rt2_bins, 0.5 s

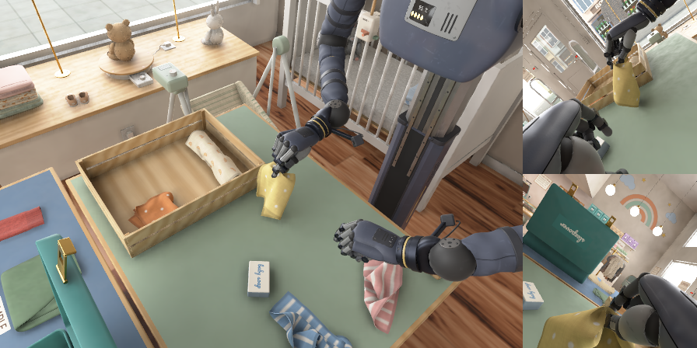R 412 -108 945, 64 0 -77, 77 0 64, 0, tips 16 53 123, 15 68 125, 6 45 63, -10 43 56, -22 42 51. L 425 136 918, 10 -36 -93, -23 90 -38, 30, tips 15 -16 124, 15 -78 125, 7 -44 75, -10 -40 66, -22 -40 59. Base. Camera 872 329 1604, -46 -51 -72, -76 65 3

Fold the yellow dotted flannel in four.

0 96 128 114 128 128 128 255 128 128 128 128 128 128 128 128 128 128 128 128 128 128 128 128 128 128 128 128 128 176 128 128 128 128 128 128 128 128 128 128 128 128 128 128 128 128 128 128
